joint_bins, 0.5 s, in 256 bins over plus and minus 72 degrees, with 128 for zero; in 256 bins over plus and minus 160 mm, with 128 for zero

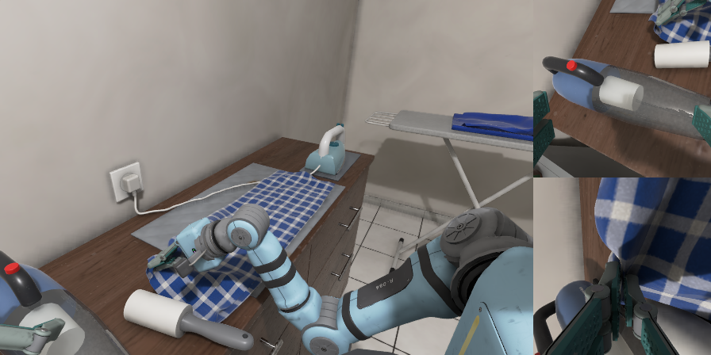R joints 35 -1 112 0 -91 92, 573 -207 87, 82 1 -57, -57 5 -82, 3. L joints 75 -2 73 41 -111 -58, 570 53 242, 39 -63 -67, -92 -18 -36, 120. Torso joints 294. Camera 229 183 512, 27 -86 -43, -95 -31 2

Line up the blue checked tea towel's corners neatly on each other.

134 128 110 128 126 128 0 128 128 128 128 128 128 255 128
